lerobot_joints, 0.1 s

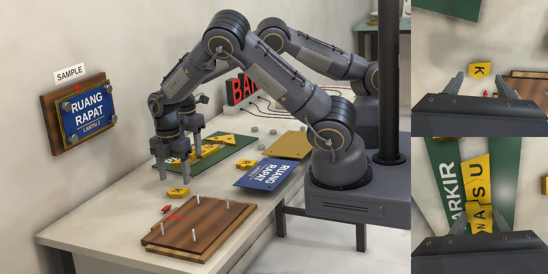R joints -39 72 -33 54 14 68 119, 584 47 48, 0 -1 -100, -99 17 0, 54. L joints 10 36 6 93 -30 53 -79, 501 270 57, 0 0 -100, -100 4 0, 71. Torso joints 473. Base. Camera -345 1438 682, 50 -80 -34, -86 -49 -11
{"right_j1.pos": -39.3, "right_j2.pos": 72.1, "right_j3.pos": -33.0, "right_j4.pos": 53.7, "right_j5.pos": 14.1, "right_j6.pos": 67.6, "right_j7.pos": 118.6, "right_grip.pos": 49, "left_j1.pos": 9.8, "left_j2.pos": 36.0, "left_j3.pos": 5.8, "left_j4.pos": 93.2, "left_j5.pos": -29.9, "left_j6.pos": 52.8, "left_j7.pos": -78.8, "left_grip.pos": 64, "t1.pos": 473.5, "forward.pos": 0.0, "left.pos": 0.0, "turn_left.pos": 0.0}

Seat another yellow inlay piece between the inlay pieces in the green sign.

{"right_j1.pos": -39.3, "right_j2.pos": 71.9, "right_j3.pos": -33.1, "right_j4.pos": 54.1, "right_j5.pos": 14.0, "right_j6.pos": 67.4, "right_j7.pos": 118.4, "right_grip.pos": 40, "left_j1.pos": 9.6, "left_j2.pos": 36.1, "left_j3.pos": 5.8, "left_j4.pos": 93.1, "left_j5.pos": -29.9, "left_j6.pos": 52.8, "left_j7.pos": -78.6, "left_grip.pos": 64, "t1.pos": 473.5, "forward.pos": -0.2, "left.pos": -0.1, "turn_left.pos": 0.0}
